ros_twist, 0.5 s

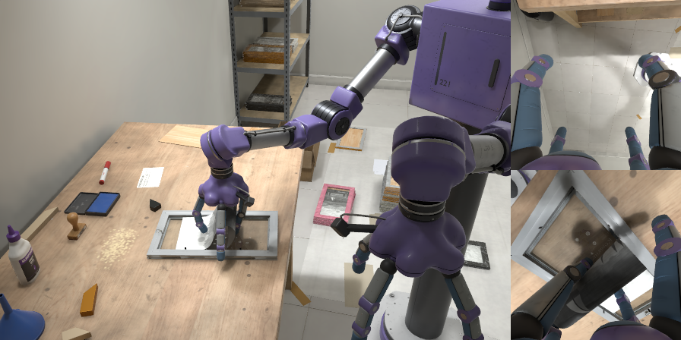R 739 -288 37, 1 0 -100, 75 -66 1, 68, tips 0 -23 188, 128 0 171, 0 64 185, -128 0 171. L 790 319 290, -2 6 -100, -8 -100 -6, 195, tips 0 110 179, 110 0 179, 0 -110 179, -110 0 179. Camera 1265 559 855, -51 -67 -54, -78 62 -4

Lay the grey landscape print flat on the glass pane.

right_twist: {linear: {x: 0.001, y: -0.001, z: 0.004}, angular: {x: 0.00, y: 0.00, z: 0.00}}
right_gripper: {position: 0.195}
right_thumb: {thumb_x: 0.000, thumb_y: -0.088, thumb_z: -0.032}
right_index: {index_x: 0.016, index_y: 0.000, index_z: -0.015}
right_middle: {middle_x: 0.000, middle_y: 0.024, middle_z: -0.007}
right_ring: {ring_x: -0.014, ring_y: 0.000, ring_z: -0.014}
left_twist: {linear: {x: 0.000, y: 0.000, z: 0.000}, angular: {x: 0.00, y: 0.00, z: 0.00}}
left_gripper: {position: 0.195}
left_thumb: {thumb_x: 0.000, thumb_y: 0.000, thumb_z: 0.000}
left_index: {index_x: 0.000, index_y: 0.000, index_z: 0.000}
left_middle: {middle_x: 0.000, middle_y: 0.000, middle_z: 0.000}
left_ring: {ring_x: 0.000, ring_y: 0.000, ring_z: 0.000}
